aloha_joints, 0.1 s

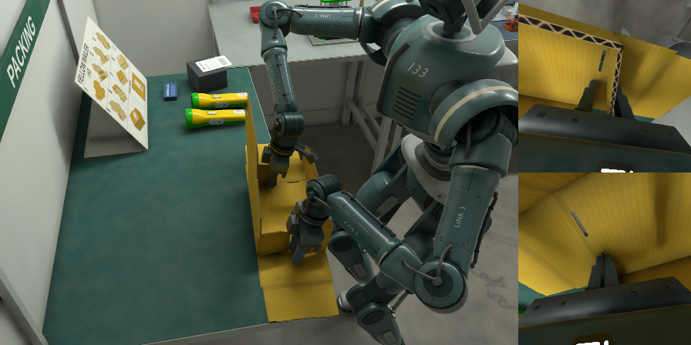R joints 93 21 -124 111 66 -62 112, 400 -82 817, 21 -5 -98, 24 97 0, 2. L joints 42 48 -66 121 43 -87 62, 393 176 823, 26 -1 -97, 6 100 0, 30. Torso joints 401. Base. Camera 604 864 1737, -13 -73 -67, -98 18 -1
[0.726, 0.831, -1.153, 2.117, 0.754, -1.513, 1.089, 0.27, 1.623, 0.366, -2.172, 1.932, 1.155, -1.079, 1.963, 0.02, 0.401, 0.000, 0.000, 0.000]

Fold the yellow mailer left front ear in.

[0.730, 0.812, -1.157, 2.098, 0.739, -1.512, 1.090, 0.16, 1.591, 0.360, -2.187, 1.907, 1.144, -1.055, 1.954, 0.00, 0.400, 0.000, 0.000, 0.000]
